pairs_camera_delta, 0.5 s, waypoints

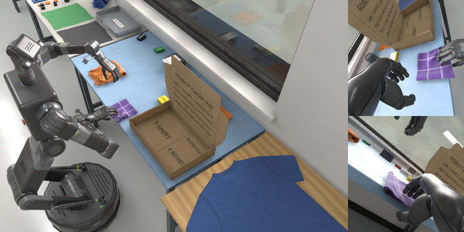R -395 -6 1884, 51 24 82, 62 -77 -16, 43, tips 15 17 124, 21 76 126, 4 76 126, -13 77 122, -28 78 109. L -397 -231 1861, -1 68 74, -91 -31 28, 43, tips 14 -18 125, 21 -76 125, 4 -76 125, -13 -77 122, -27 -79 109. Base. Camera 1385, 1 -68 -74

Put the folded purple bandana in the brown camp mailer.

R: position x=+0 y=+4 z=+5 grip=-7 thumb thumb_x=+0 thumb_y=+4 thumb_z=+0 index index_x=+0 index_y=-3 index_z=+0 middle middle_x=+0 middle_y=-2 middle_z=+0 ring ring_x=+0 ring_y=-5 ring_z=+0 little little_x=+0 little_y=-4 little_z=+0 | L: position x=+0 y=+0 z=+0 rotation rx=+0.0 ry=+0.0 rz=+0.0 grip=+1 thumb thumb_x=+0 thumb_y=+0 thumb_z=+0 index index_x=+0 index_y=+0 index_z=+0 middle middle_x=+0 middle_y=-1 middle_z=+0 ring ring_x=+0 ring_y=+0 ring_z=+0 little little_x=+0 little_y=+0 little_z=+0 | base forward=+0 left=+0 turn_left=+0.0
